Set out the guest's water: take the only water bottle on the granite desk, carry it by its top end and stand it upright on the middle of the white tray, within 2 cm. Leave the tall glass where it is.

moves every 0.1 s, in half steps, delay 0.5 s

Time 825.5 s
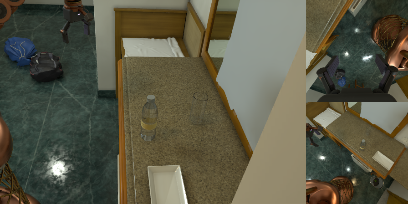C538 R432637521500600500437500422096e393580479

hold
R505502495500498498500
R514504486499496494500
R532506470495490489500
R550512456494484483500
R563516443493482477500
R568516436491478471500
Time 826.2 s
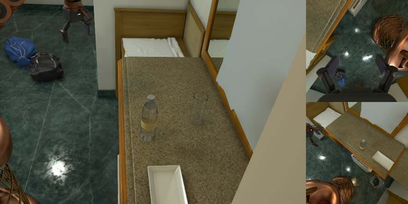C538 R432637521500600500437500422096e393580479

R573518430492476469500
R575518430491476471500
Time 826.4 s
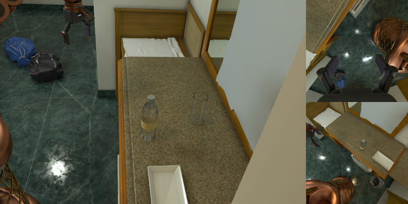C538 R434638519503600499439501421096e392580478

R577516431492476469500
R576518433492476469500
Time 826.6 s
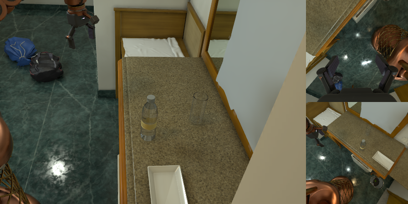C538 R441640514509600497444503417096e392579477

R574518432492476469500
R576518433492476469500
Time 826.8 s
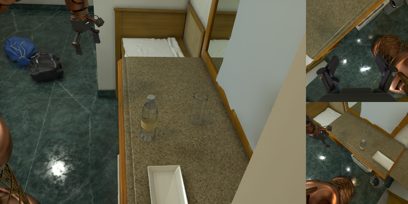C538 R448642507520598495452506412096e390578474

R578520435490476469500
R578522435490476469500
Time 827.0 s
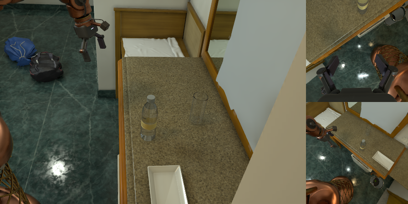C538 R454643501528596495458507409096e388577471

R578522439492476469500
R578524441492476469500
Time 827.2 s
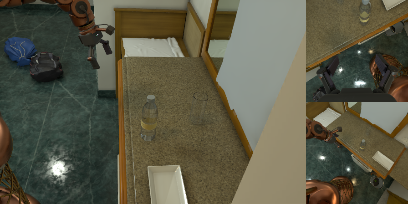C538 R465646492541591495470508405096e388578468

R571526448491478471500
R563524459493482473500
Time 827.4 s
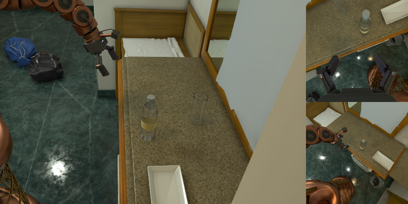C538 R471648487548588496477508403096e388578465

R547522473496486479500
R532518486498490486500
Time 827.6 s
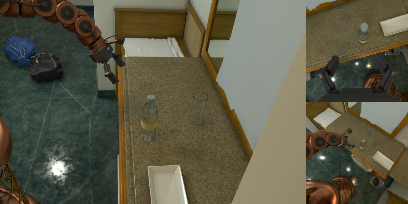C538 R482651478559580498489506401096e390580461

R517510496499494492500
hold
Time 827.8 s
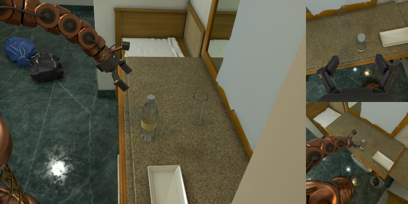C538 R490654472567574501498503400096e394583457

R500500498
hold
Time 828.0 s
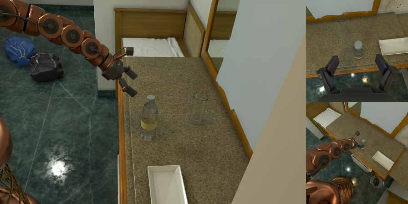C538 R497657468573568504504501400096e397585454

R500500500500500500487
R508506501
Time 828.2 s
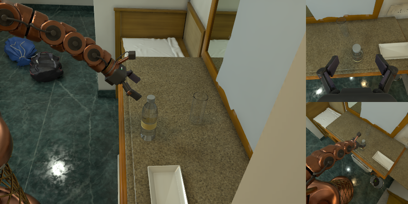C538 R499658467576565506508500400096e400588453

R520514500500500500464
R536526502
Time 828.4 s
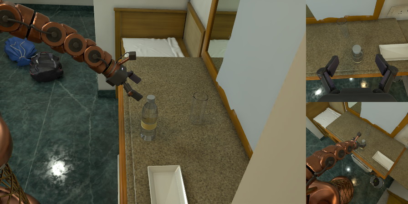C538 R500659467576565506508500400096e400588453

R546534505500500498466
R544536503
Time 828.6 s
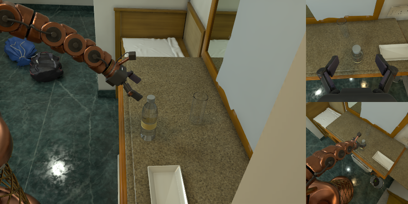C538 R500659467576564506508500400096e400588452

R530528500
R516510502
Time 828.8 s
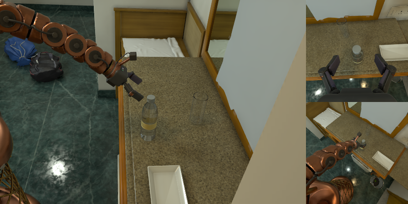C538 R500659467576565506508500400093e401589453

hold
R500502500
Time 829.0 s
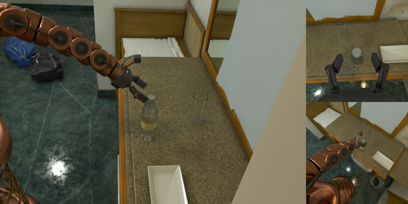C538 R504661467576565506508500400077e405591453

R500502498500500500460
R500500500500500500460
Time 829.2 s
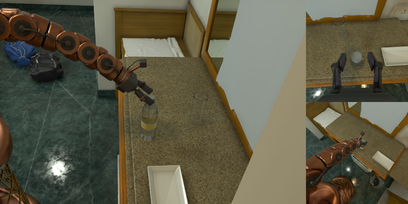C538 R510667468576565506508500400054e410595454

R500498500500500500460
R500500500500500500460
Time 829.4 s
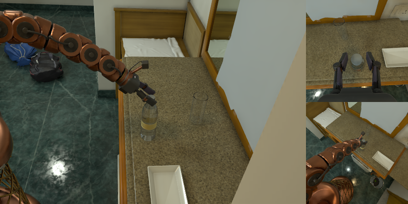C538 R511667468576564506508500400052e412597454

R500500500500500500460
hold
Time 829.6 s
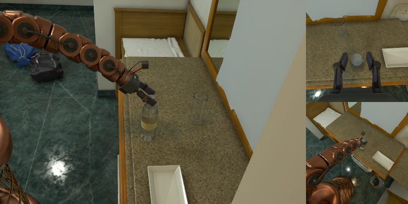C538 R511667468576564506508500400052e412597454

hold
hold
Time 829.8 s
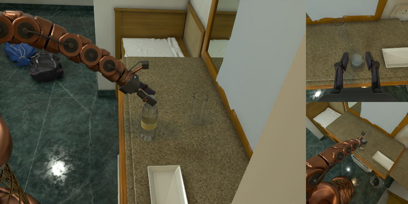C538 R511667468576564506508500400044e412597454

R500498498
R500488498
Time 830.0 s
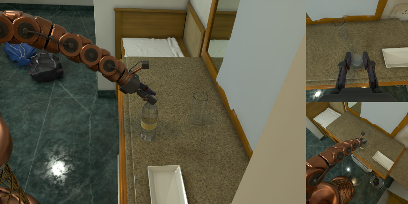C538 R511667468576564506508500400030e412597454

R500476500
R498458500
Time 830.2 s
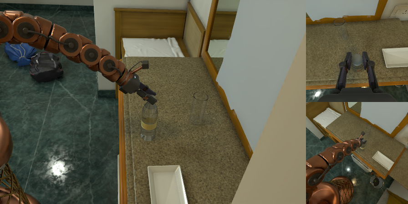C538 R511667468576564506508500400029e412597454

R498452500
R498456500
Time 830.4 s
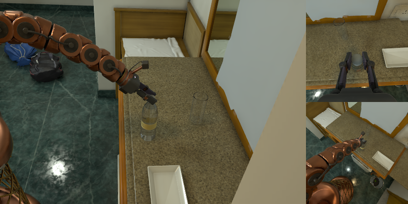C538 R511667468576564506508500400029e412597454

R498468500
hold
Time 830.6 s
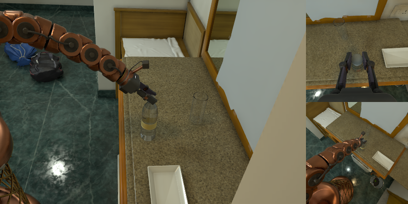C538 R512666468576565506508500400029e412597453

hold
hold
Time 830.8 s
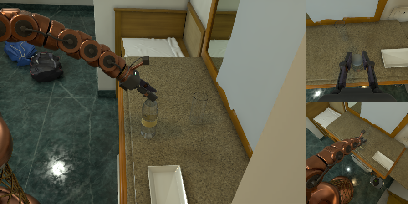C538 R511662468576565506508500400029e411595453

hold
hold
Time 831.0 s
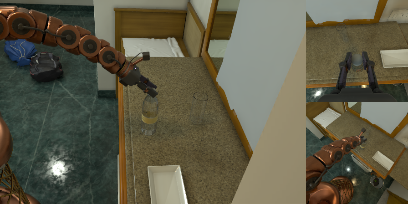C538 R511658468576565506508500400029e410592452

R498496498
R501496488
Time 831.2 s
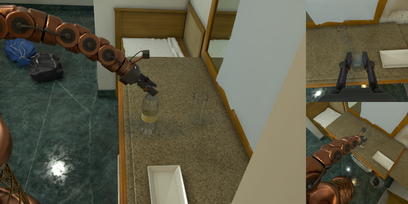C538 R511657468576564506508500400029e410592451

R506496470
R513496443
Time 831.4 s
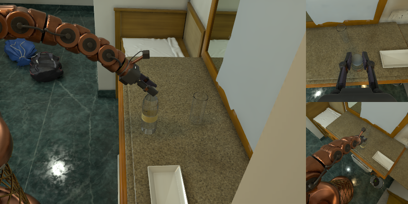C538 R511657468576564506508500400029e410592451

R519496422
R523498404
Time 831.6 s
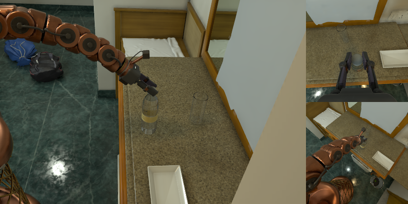C538 R511657468576564506508500400029e410592451

R524498396
R525498390
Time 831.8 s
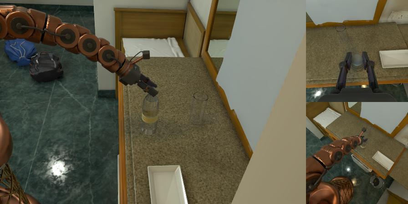C538 R512657466576564506508500400029e410591451

R525496390
R527496392
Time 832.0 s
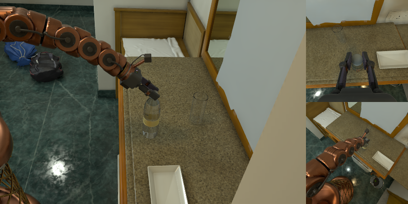C538 R514657459576564506508500400029e411591446

R527494392
R527496392
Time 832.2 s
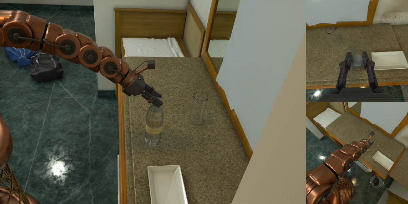C538 R516657449576565506508500400029e414591438

R525500394
R524508398
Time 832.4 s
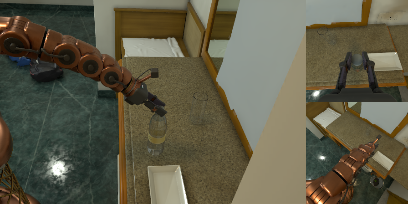C538 R519657437576565506508500400029e416591428

R521522410
R516530435
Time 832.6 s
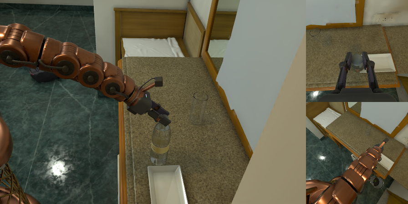C538 R522657425576565507508500400029e418592418

R508538467e508538485
R503530490e506532497
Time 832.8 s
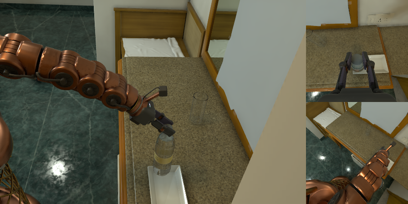C538 R525657414576565507509500400029e420595409

R502520500e504516500
hold
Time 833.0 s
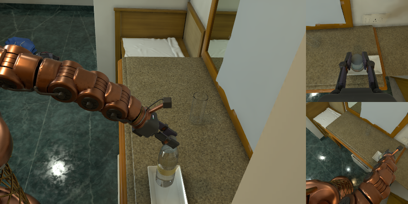C538 R527659403576565507509500400029e421599401

R500502500
hold
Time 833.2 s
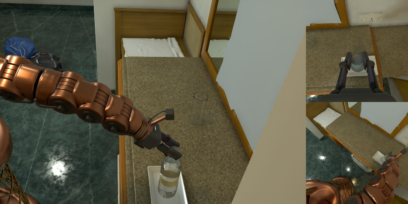C538 R529663396576564506508500400029e423604397

R500502502
hold
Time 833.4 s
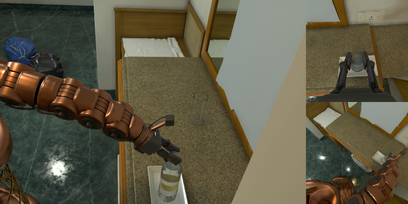C538 R529666396576564506508500400029e423607396

hold
R500498500500500500500
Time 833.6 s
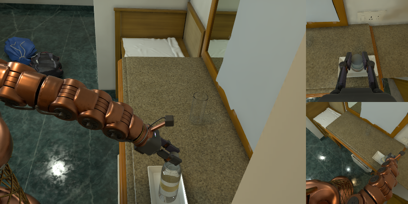C538 R529666396577564506508500400029e424608396

hold
hold
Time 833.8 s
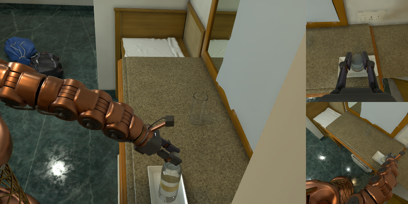C538 R529666396576564506508500400029e424608396

hold
hold
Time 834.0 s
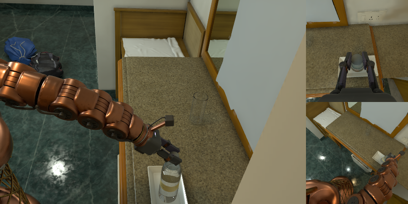C538 R529666396577564506508500400029e424608396

hold
hold
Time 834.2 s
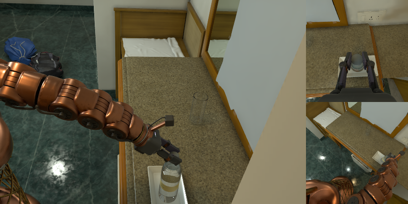C538 R529666396576564506508500400029e424608396

hold
R498498500500500500517
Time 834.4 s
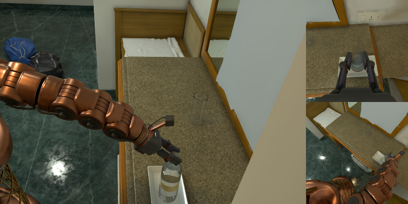C538 R529666396576564506508500400029e424608396

R500500500
hold
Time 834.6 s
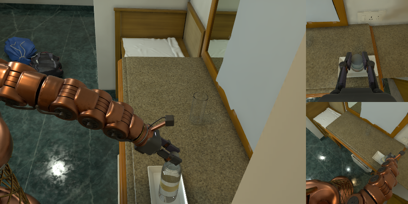C538 R529666396576564506508500400029e424608396

hold
R498500500500500500540
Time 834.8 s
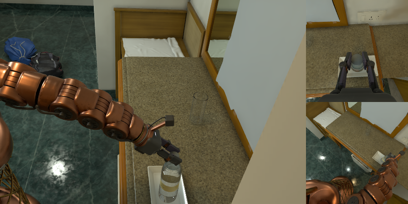C538 R529666396576564506508500400029e424608396

R496494500500500500540
R492484499500500500540
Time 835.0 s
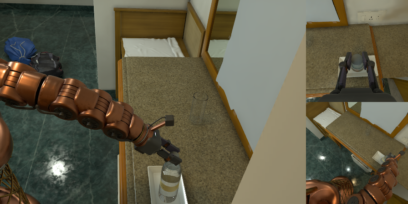C538 R529666396576564506508500400032e424608396

R482462498500500500539
R470438496
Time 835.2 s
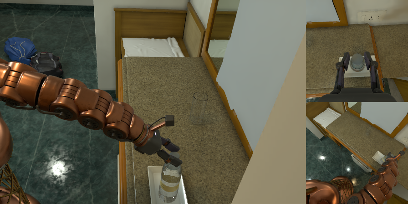C538 R529666396576564506508500400046e424608396

R464426496
R466428498
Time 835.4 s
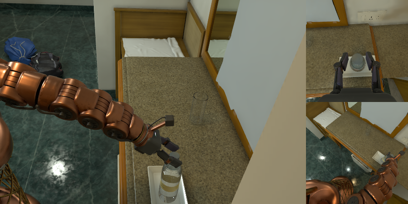C538 R529666396576564506508500400053e424608396

R474444499
R482460500
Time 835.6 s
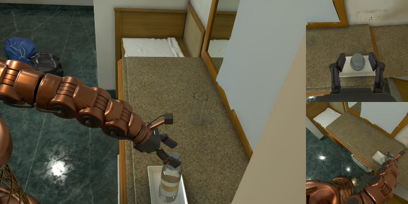C538 R528664396576564506508500400069e423606396

R490478499
R496492500
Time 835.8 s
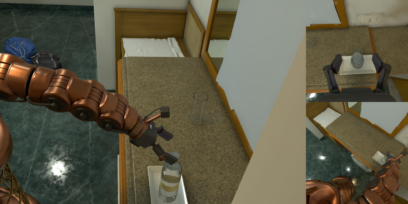C538 R525656396577564505507499400086e419601395

hold
R500500500
